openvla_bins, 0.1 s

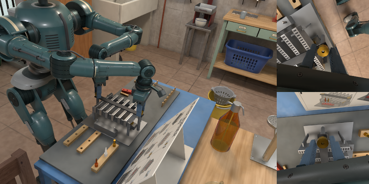R 9 83 1009, -10 83 56, -35 50 -80, 31. L -190 6 1091, -10 83 55, -35 -55 76, 31. Base. Camera 759, 10 -83 -56

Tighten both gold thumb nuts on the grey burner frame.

128 128 128 128 126 126 73 128 128 128 128 126 126 73 128 128 128
